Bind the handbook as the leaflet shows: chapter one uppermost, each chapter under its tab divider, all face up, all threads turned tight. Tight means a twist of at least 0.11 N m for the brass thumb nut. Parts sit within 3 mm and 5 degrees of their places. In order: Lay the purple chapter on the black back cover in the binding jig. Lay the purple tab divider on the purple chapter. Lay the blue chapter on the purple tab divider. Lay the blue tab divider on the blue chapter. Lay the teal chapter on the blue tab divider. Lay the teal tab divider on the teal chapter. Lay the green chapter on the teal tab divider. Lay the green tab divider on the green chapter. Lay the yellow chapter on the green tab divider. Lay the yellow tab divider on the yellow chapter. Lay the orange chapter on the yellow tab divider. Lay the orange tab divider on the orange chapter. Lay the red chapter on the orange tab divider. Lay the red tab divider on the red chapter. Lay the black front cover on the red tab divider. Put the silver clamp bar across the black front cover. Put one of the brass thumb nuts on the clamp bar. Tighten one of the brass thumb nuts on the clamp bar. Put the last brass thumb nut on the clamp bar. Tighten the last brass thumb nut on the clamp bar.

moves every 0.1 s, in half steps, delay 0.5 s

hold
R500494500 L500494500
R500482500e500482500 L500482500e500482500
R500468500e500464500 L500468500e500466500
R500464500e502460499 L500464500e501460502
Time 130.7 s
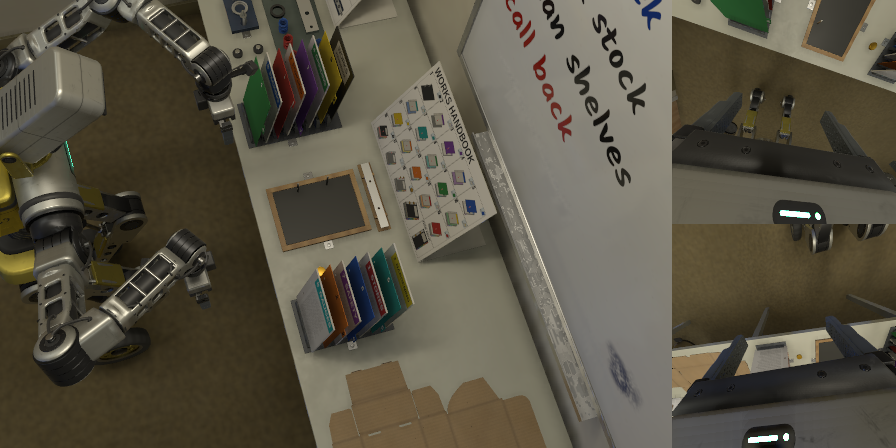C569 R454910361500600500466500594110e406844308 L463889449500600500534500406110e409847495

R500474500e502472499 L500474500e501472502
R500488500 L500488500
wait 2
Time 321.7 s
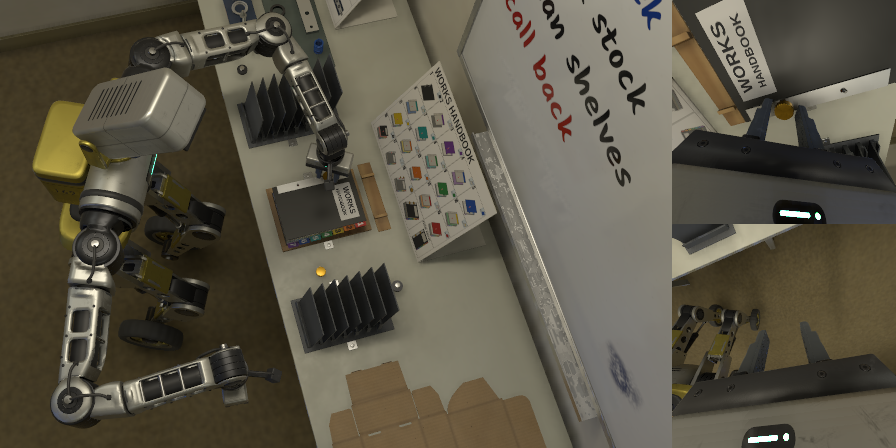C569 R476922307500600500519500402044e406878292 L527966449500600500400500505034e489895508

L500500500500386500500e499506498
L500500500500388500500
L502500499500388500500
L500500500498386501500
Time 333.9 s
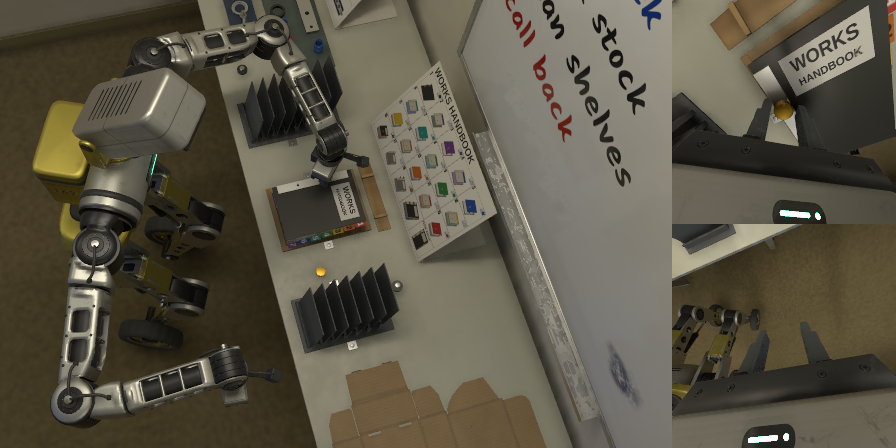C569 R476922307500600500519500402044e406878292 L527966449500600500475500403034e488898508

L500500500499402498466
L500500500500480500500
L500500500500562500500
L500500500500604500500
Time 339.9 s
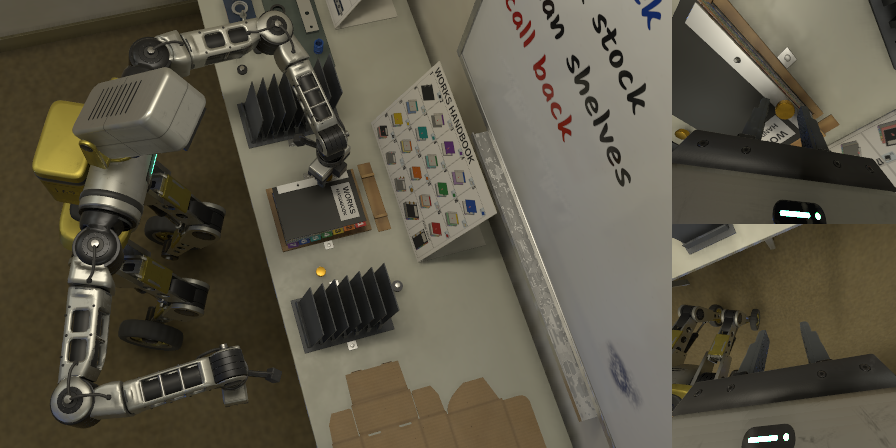C569 R476922307500600500519500402044e406878292 L526965448500600500563500577040e490891507

hold
L501502502
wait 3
L499460498500498500500e500478507
L499420496500492500500e503458508
L500396483500472500500e506450501
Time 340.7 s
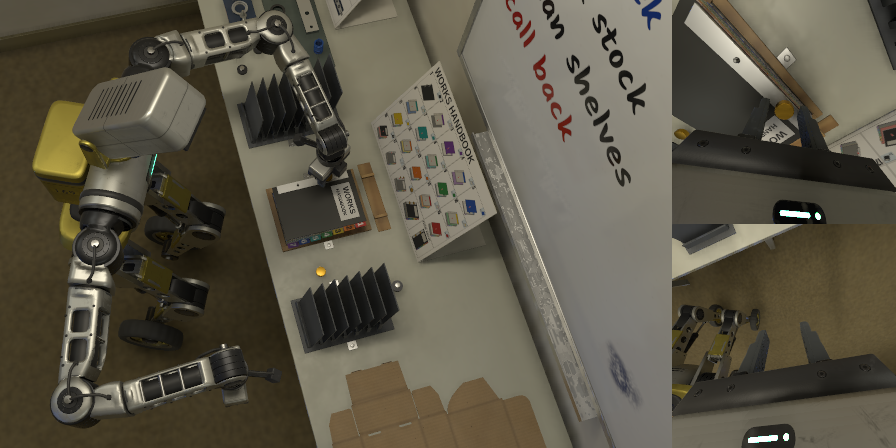C569 R476922307500600500519500402044e406878292 L527966449500600500563500578040e490891508

L498396470500448500503e509456489
L497404448500428500500e517462468
L496420429498416501500e522468449
L496446409498410501500e526478427
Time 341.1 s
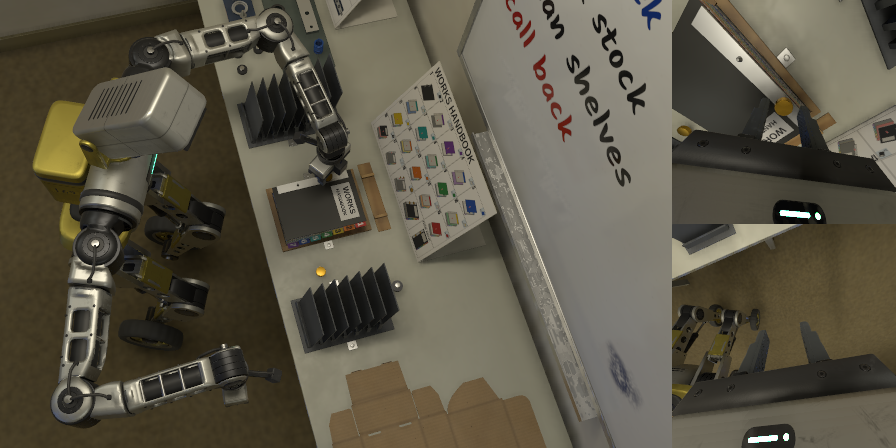C569 R476922307500600500519500402044e406878292 L527957448501600500561499579040e490887509

L496468392500410500500e526482407
L494488379501410502500e524492386
L494496373500408500503e514498383
L494506376500408500500e505506380
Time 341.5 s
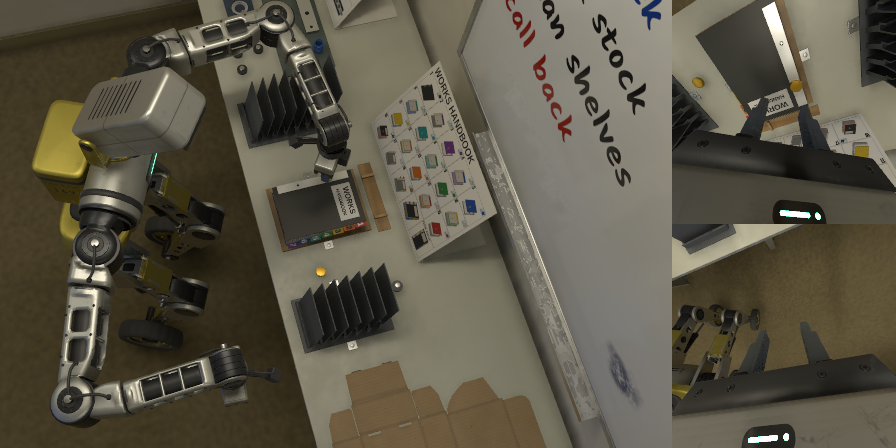C569 R475922307500600500519500402044e406878292 L526937438501600500517500599043e493878503

L493516384499408498500e495510390
L495540405499410498500e488518402
L497564428499410498500
L500594456497410500500
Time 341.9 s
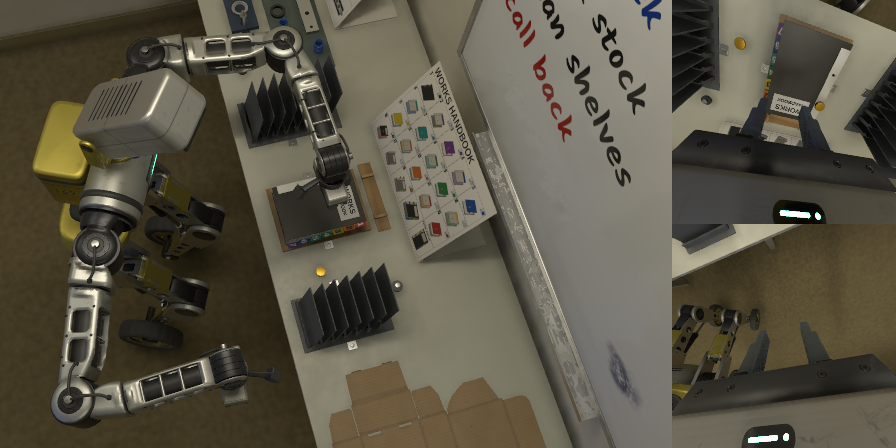C569 R476922307500600500519500402044e406878292 L525933413500600500452500588046e498876480

L502614476497414500503
L502624489499438498500
L500614493500464500500
L499576496500484500500
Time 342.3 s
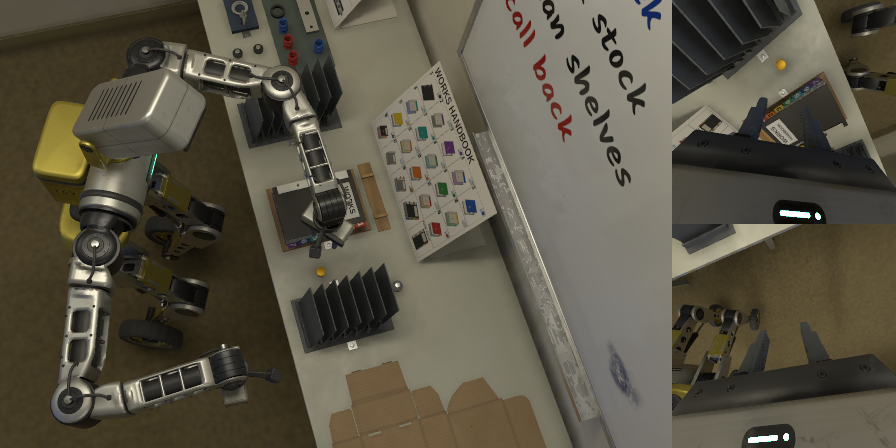C569 R475922307500600500519500402044e406878292 L524941392500600501408500539046e496880459

L502534499
L503510500
hold
hold
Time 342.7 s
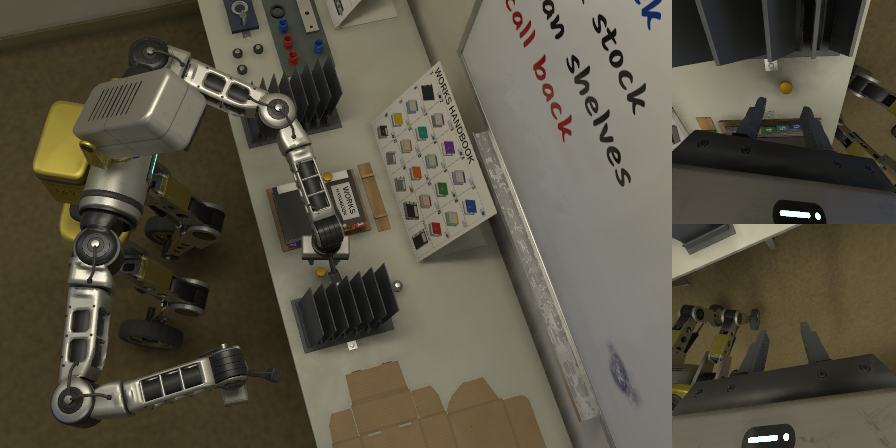C569 R476922307500600500519500402044e406878292 L524965388500600500400500493049e492894451

hold
L497522500e495504494
L495544496
L495548496
